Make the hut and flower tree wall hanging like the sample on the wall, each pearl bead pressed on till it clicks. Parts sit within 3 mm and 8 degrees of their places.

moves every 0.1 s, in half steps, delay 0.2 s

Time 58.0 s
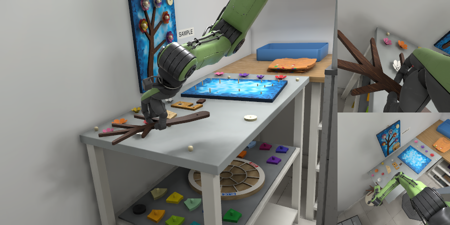C519 R483583449496600505447494585009t518529607i518563608m506545563r490542556e539532486

hold
R498500500
hold
hold
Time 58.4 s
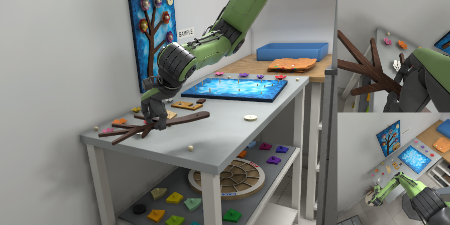C519 R483583449496600505447494584009t518529607i518563608m506545563r490542556e539532487

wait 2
B500500498
B500500492
B500500482
B500500472
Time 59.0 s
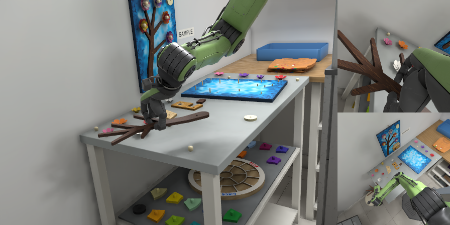C519 R482583449496600505447494585009t518529607i518563608m506545563r490542556e539532486

R502500502 B500500463
B500500455
B500500447
B500500440
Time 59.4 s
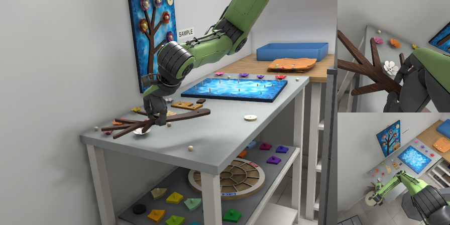C519 R483583459497600505453494588009t518529607i518563608m506545563r490542556e543532493

B500500434
R500498502 B500500428
B500500424
R502500501 B500500420
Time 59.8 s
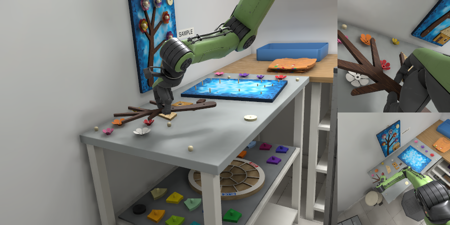C519 R489583483498600506469494595009t518529607i518563608m506545563r490542556e553532505

R502500499 B500500419
B500500417
B500500417
B500500417
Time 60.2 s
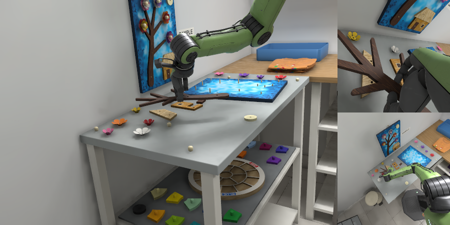C519 R503583513499600506492494599009t518529607i518563608m506545563r490542556e571532520

B500500419
B500500422
B500500427
B500500432
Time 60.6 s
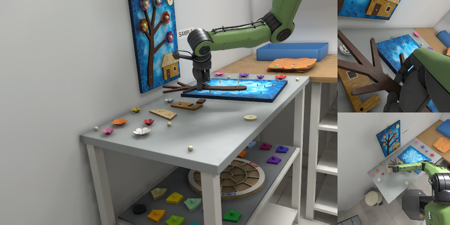C519 R524583539500600506517494598009t518529607i518563608m506545563r490542556e592532529

B500500439
B500500445
B500500454
B500500462
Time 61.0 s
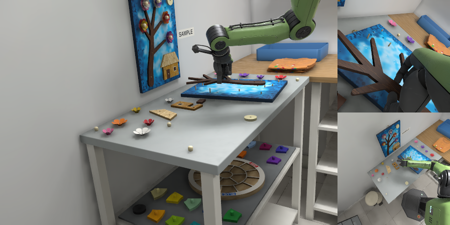C519 R547583557502600506536494593009t518529607i518563608m506545563r490542556e611532534

R498498499 B500500471
B500500480
B500500489
R498500499
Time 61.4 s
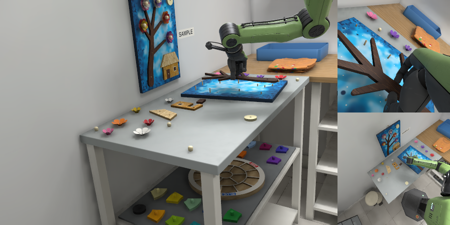C519 R561583565502600506547494588009t518529607i518563608m506545563r490542556e622532534

hold
hold
hold
R472518506494510501500t499510495r500501499
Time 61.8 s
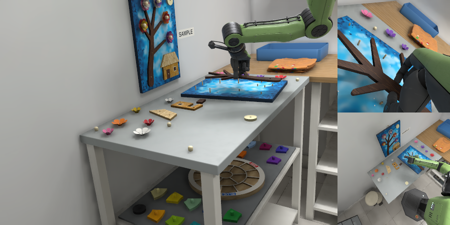C519 R564583566502600505549494587009t518529607i518563608m506545563r490542556e624532534

R449534510491518504500
R455526507492512502500
R482508503497504501500
R500500500
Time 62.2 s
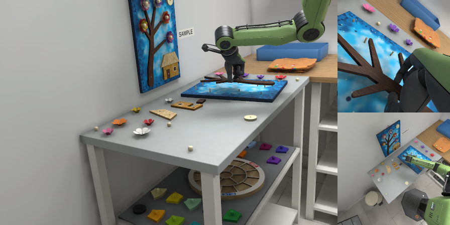C519 R557588567501600501556499583009t517530607i518563608m506545563r490543556e617534532

hold
hold
R500500500
R502508504502504501500
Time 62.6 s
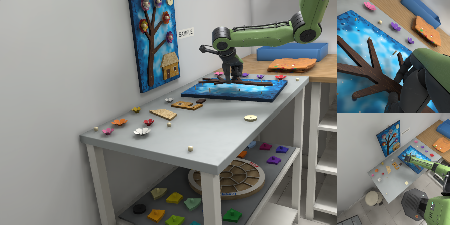C519 R556588567501600500556499583009t516530607i518563608m506545563r490543556e614535531

R509520513503512502500
R510526514502512501500
R505524508
R499514502499502502500
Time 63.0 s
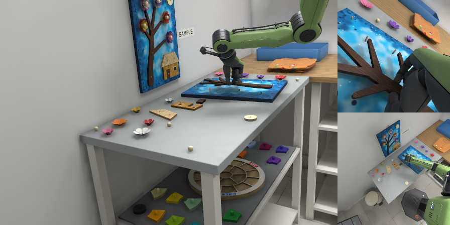C519 R557591569500600501560499580009t516530607i518563608m506545563r490543556e614535531

hold
R500500500
hold
hold
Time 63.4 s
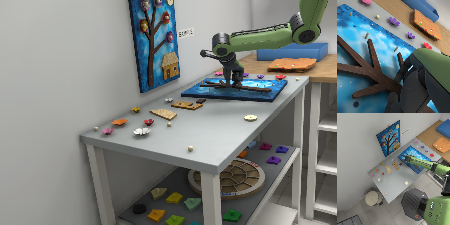C519 R557594569499600501562500579009t516530607i518563608m506545563r490543556e613536531

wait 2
R501498498500502500500
hold
Rt502509496
R500500500
hold
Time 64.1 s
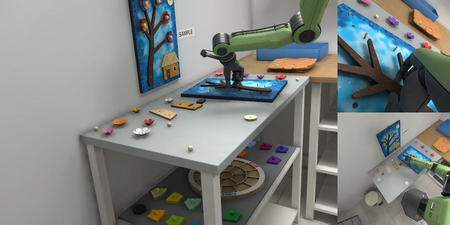C519 R558593569500600501562499578009t516530607i518563608m506545563r490543556e613536531

hold
R500500500500498500500
hold
R501498498500498500500
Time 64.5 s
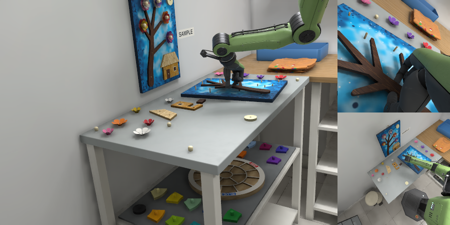C519 R557594569499600501562500578009t518529607i518563608m506545563r490543556e613536531

hold
R500500500
hold
hold
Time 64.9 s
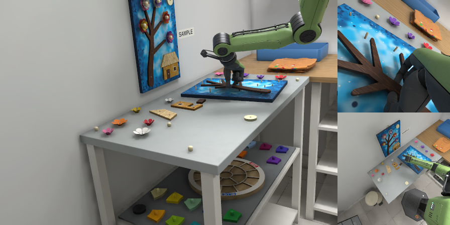C519 R558594569499600501561500579009t518529607i518563608m506545563r490543556e614536531

R500500500500496500500
R501498498500492500500
R501498498
hold
hold
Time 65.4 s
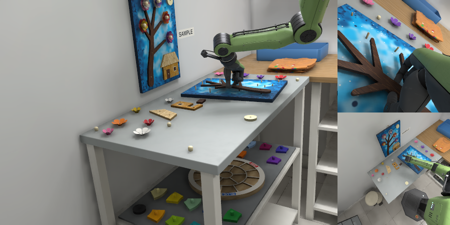C519 R558594569499600501559500581009t518529607i518563608m506545563r490543556e615535531

R498500499500498500500
R498500499
R498500499500498500500
hold
hold
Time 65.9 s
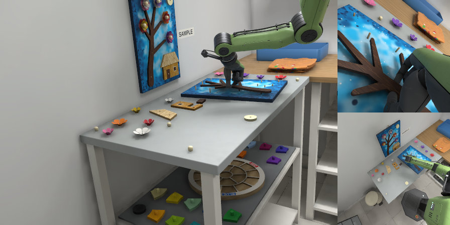C519 R557594569499600501558500582009t518529607i518563608m506545563r490543556e615535531

hold
R501502498
R501504498
R500506500e500508500
R500506500e499510502
R500506500e500508500
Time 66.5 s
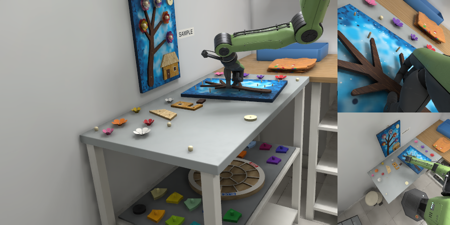C519 R557594569499600500557500582009t518529607i518563608m506545563r490543556e615535531

R500504500e500504500
hold
hold
Rt500509495i502490495
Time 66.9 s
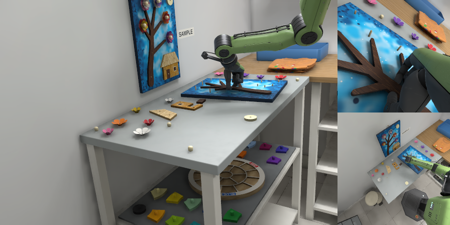C519 R557595569499600501557500582009t518529607i518563608m506545563r490543556e615537531

Rt500505498i501495498
Rt500499500i500500501
Rt500498500i500502500
Rt500497500i500503500
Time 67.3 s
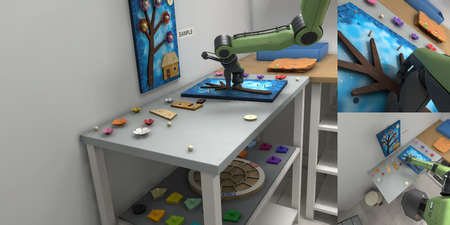C519 R557595569499600501557500582009t518529607i518563608m506545563r490543556e615537531

Rt500496500i500504499
Rt499495500i499506500m500499503r500499503
Rt499497500m500499507r500499505
Ri499502500m500498507r500499505
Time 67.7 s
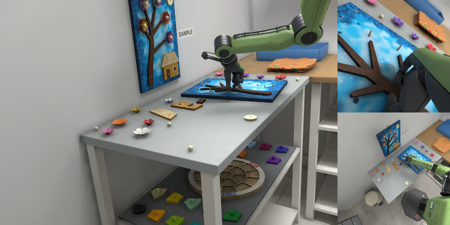C519 R557595569499600501557500582015t518525607i518567608m506545563r490543556e615537531

Ri500500499m500500506r500499505
Rm500500505r500499505
R500498500500490500500r500499504
R500494500500478500500r500499503
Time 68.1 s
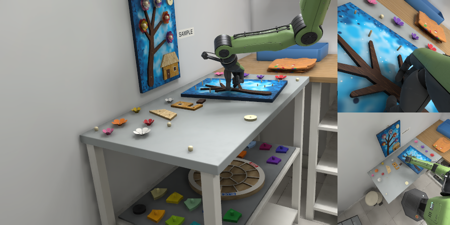C519 R557595569499600501557500582018t517523607i517570608m506543571r490541562e615537531

R500486500500474500500
R498478499503480499500i500501500
R499466487502484497500t499493500i499508500
R500452469500482496500
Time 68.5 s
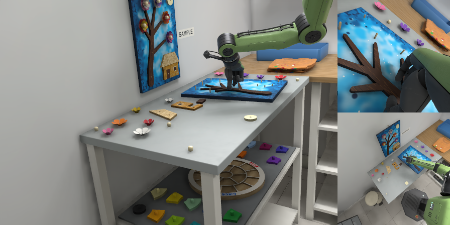C519 R557593569499600501545500589018t517523607i517570607m506543574r490540566e619536532

R502454459499476494500
R505466456496470495500
R505480456495468497500
R503488457495466497500
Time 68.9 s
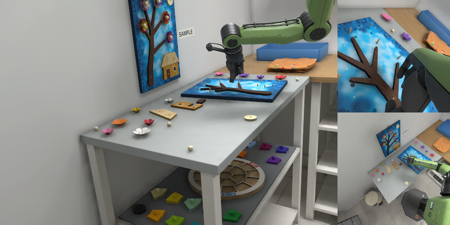C519 R558585563502600501530498595029t516517607i516578608m506543574r490540566e623534534

R503492457493464496500
R506496457493464496500
R507498455493466496500
R507498455493466496500
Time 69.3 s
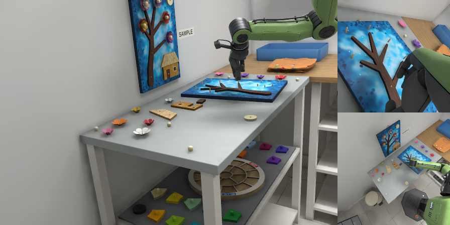C519 R559582554505600498505502600029t516516607i516578607m506543574r490540566e629533533

R506500457494466498500
R506502457494466498500
R507504455494466498500
R507504455494464498500
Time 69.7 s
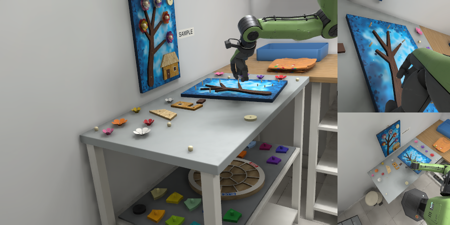C519 R561581546508600496483506598029t516516607i516578607m506543574r490540566e636533531

R510506454494464498500
R509506456494466498500
R509508456496466500500
R509508456494464501500
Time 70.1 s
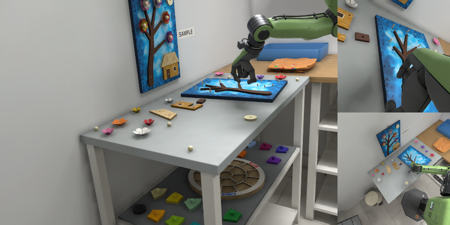C519 R563582535511599494455510589029t516516607i516578607m506543574r490540566e642532528

R510508454496464502500
R510508454496466502500
R512510455496466502500
R512512455497466505500
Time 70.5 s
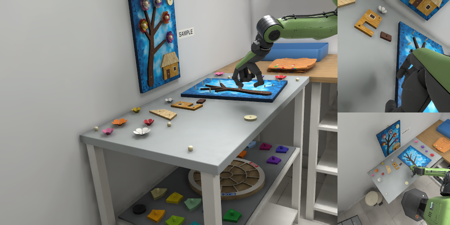C519 R565584528512599494436512576029t516516607i516578607m506543574r490540566e649531524

R511512457498466506500
R511514457498466506500
R513514456499466509500
R515514457501466510500
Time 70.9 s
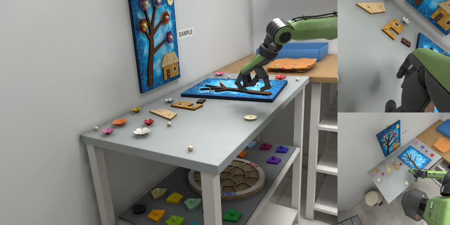C519 R567586519511599496419511557029t516516607i516578607m506543574r490540566e655530519

R517516459502466511500
R517518459504466512500
R512512470504476509500
R507504485501490506500
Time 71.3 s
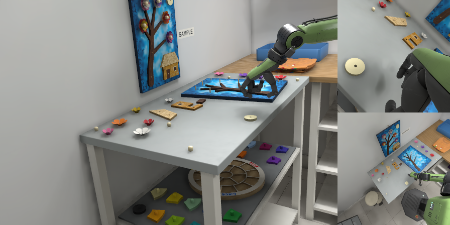C519 R570589509504600499405504531029t516516607i516578607m506543574r490540566e663528512

hold
hold
hold
hold
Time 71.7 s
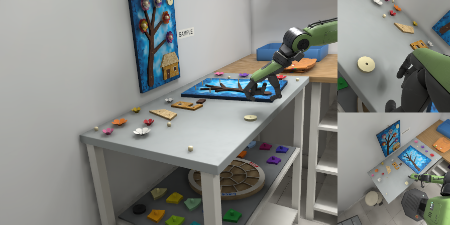C519 R571590506500600500403500524029t516516607i516578607m506543574r490540566e666526509

hold
R501500498
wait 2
R500498500
B500500505
B500500520
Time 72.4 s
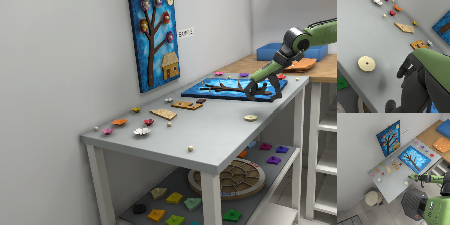C519 R571590506500600500403500524029t516516607i516578607m506543574r490540566e667526509

B500500539
R498500499 B500500555
B500500561
B500500559
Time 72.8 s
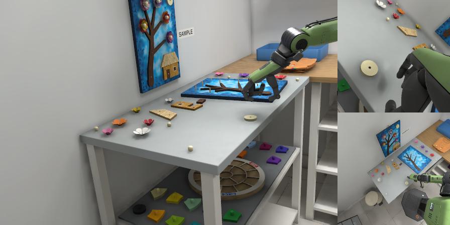C519 R569590504500600500402500521029t516516607i516578607m506543574r490540566e663526511

B500500548
B500500532
hold
hold
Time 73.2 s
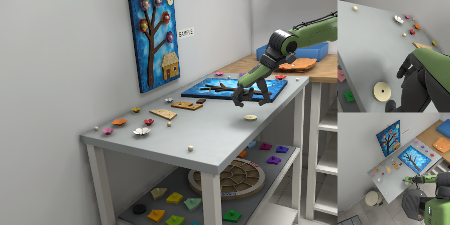C519 R557590493500600500400500502029t516516607i516578607m506543574r490540566e650526517

hold
hold
hold
hold
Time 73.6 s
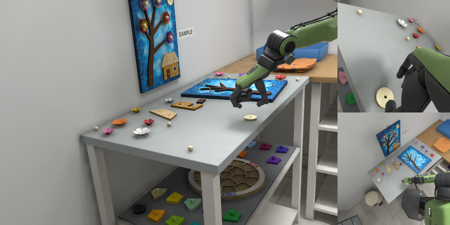C519 R556590491500600500400500500029t516516607i516578607m506543574r490540566e648526517

R503522503
R503542506
R501544504
R500534500
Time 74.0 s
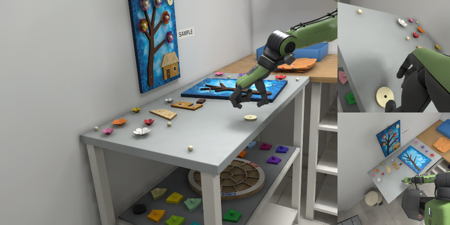C519 R556592492500600500400500500029t516516607i516578607m506543574r490540566e648526517

R500524500
R500516500t501504499i501496500
R500510500t501505499i501495500
R500504500t501505500
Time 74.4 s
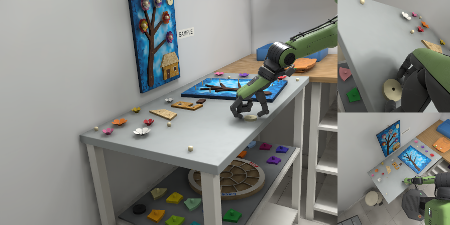C519 R557600492500600500400500500029t516516607i516578607m506543574r490540566e648529513

Rt500503500i500495500
Rt500499500i499500500
Rt500500499i500498500r500500499
Rt500503499i501496499m500500497r500500497
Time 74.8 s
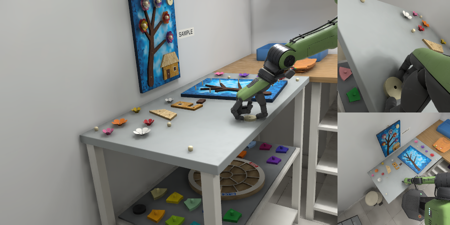C519 R557601492500600500400500500022t517521607i517573607m506543574r490540566e648529513

hold
Rt500505500i500495499m500500497r500500497
Ri500495499m500500497r500500497
R500490500m500500497
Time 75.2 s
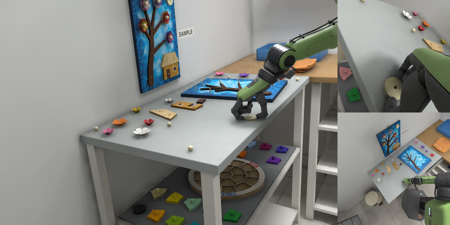C519 R557601492500600500400500500021t516521606i517572607m506543571r490540563e648529513

R499474499t501505499m500500497r500500497
R499444499m500500497r500501497
R500424500
R500444500m500500497r500501498
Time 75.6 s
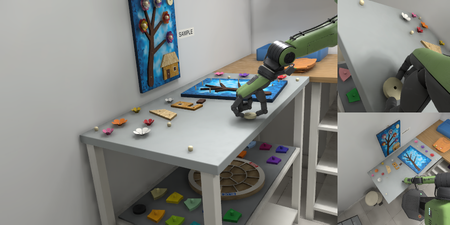C519 R557597492500600500400500500021t517521607i517572607m506543568r490540560e648528514

hold
Rm500501498r500501498
hold
hold
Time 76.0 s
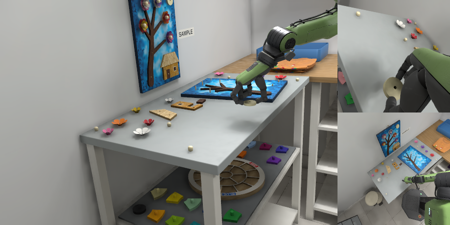C519 R557588492500600500400500500021t517521607i517572607m507543565r490542557e648524521

Rm500501499r500501499
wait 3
B500500496
B500500484
R500500500 B500500466
R501500501 B500500449
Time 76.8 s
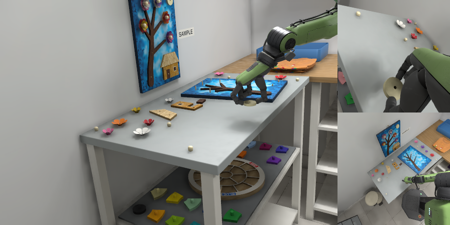C519 R557588492500600500400500500022t517521607i517572607m506545563r490543555e648524520

B500500438
R501500501 B500500433
B500500433
B500500438
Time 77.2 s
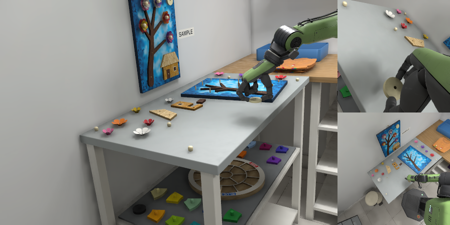C519 R564588501500600500401500513022t517521607i517572607m506545563r490543555e659524516

B500500448
B500500463
R498500499 B500500481
hold
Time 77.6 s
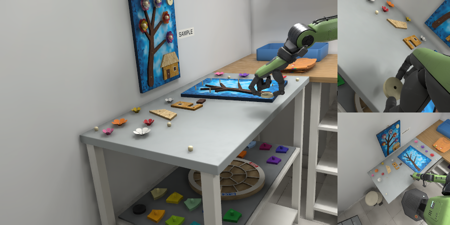C519 R577588510500600500405500531022t517521607i517572607m506545563r490543555e672524509

hold
R498500499
hold
hold
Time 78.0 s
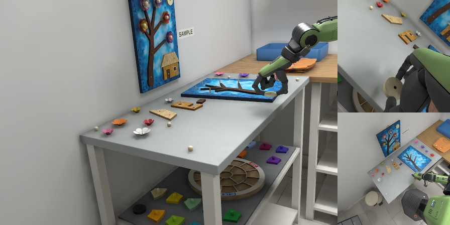C519 R579588512500600500406500535022t517521607i517572607m506545563r490543555e674524507

R497500505500502500500
R480500537504510496500
R461498570506520492500
R451498590509526491500
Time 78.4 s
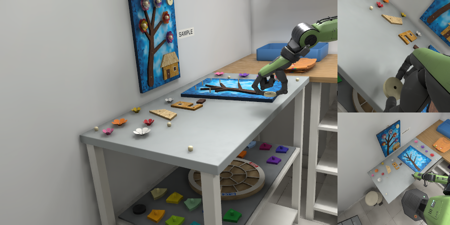C519 R579588512500600500406500535022t517521607i517572607m506545563r490543555e674525507

R451496594511526492500
R453492595512526495500
R453490595513528497500
R455490596512528499500
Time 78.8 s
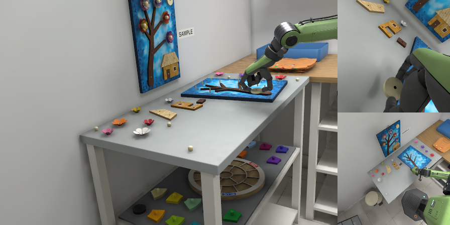C519 R570588529506600505413503550022t517521607i517572607m506545563r490543555e662530518

R458488600511528501500t499505499i501495499
R460486599511530501500
R463484598511530501500
R465482599510528503500
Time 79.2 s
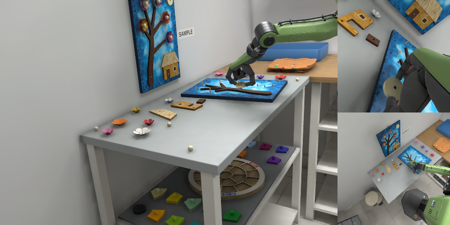C519 R562586546509599511424500565022t517521607i517572607m506545563r490543555e649532527

R467482599509528504500
R470482601506530505500
R472482602506532505500
R476482602506530505500
